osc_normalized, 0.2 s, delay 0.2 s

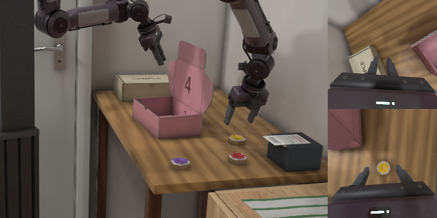R 558 -187 81, 6 40 -91, 99 -17 0, 76. L 566 278 178, 46 -8 -88, -69 -66 -30, 24. Base. Camera -569 -1399 581, 55 79 -28, 83 -55 6

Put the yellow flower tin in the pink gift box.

[0.001, 0.000, -0.191, 0.000, 0.000, 0.000, -0.38, 0.000, 0.000, 0.000, 0.000, 0.000, 0.000, 0.56, 0.000, 0.000, 0.000]
